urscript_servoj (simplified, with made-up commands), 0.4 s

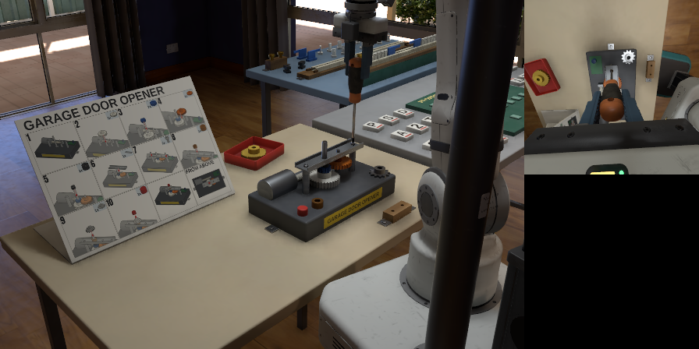R joints 15 7 102 0 70 -122, 498 -119 293, 1 0 -100, -96 -28 -1, 31. Torso joints 398. Base. Camera -491 636 645, 80 -41 -44, -47 -88 -3
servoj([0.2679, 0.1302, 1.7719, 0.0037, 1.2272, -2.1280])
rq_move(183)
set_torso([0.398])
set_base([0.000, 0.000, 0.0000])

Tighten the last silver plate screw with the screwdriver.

servoj([0.2664, 0.1325, 1.7797, -0.0008, 1.2183, -1.2010])
rq_move(205)
